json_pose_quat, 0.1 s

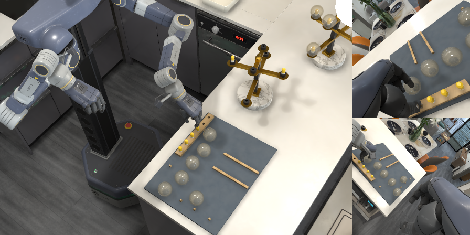R 344 -372 411, 0 0 -100, 99 15 0, 24, tips 15 20 125, 15 74 126, 6 44 75, -10 40 66, -21 40 59. L 570 -105 125, 0 0 -100, -100 6 0, 16, tips 15 -26 124, 15 -69 125, 7 -44 74, -10 -40 66, -21 -39 60. Base. Camera 1131 -1017 1614, -34 49 -80, 87 48 -8
{"right": {"position": [0.344, -0.372, 0.411], "rotation": [0.001, -0.653, -0.758, 0.002], "gripper": 0.024, "thumb": [0.015, 0.020, 0.125], "index": [0.015, 0.074, 0.126], "middle": [0.006, 0.044, 0.075], "ring": [-0.010, 0.040, 0.066], "little": [-0.021, 0.040, 0.059]}, "left": {"position": [0.570, -0.105, 0.125], "rotation": [0.001, -0.685, 0.728, 0.000], "gripper": 0.016, "thumb": [0.015, -0.026, 0.124], "index": [0.015, -0.069, 0.125], "middle": [0.007, -0.044, 0.074], "ring": [-0.010, -0.040, 0.066], "little": [-0.021, -0.039, 0.060]}, "base": [0.000, 0.000, 0.000]}

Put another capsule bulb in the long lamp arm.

{"right": {"position": [0.343, -0.372, 0.411], "rotation": [0.000, -0.652, -0.758, 0.002], "thumb": [0.016, 0.020, 0.124], "index": [0.014, 0.074, 0.126]}, "left": {"position": [0.568, -0.107, 0.115], "index": [0.015, -0.069, 0.126], "middle": [0.006, -0.044, 0.073], "ring": [-0.010, -0.041, 0.065], "little": [-0.021, -0.039, 0.059]}}
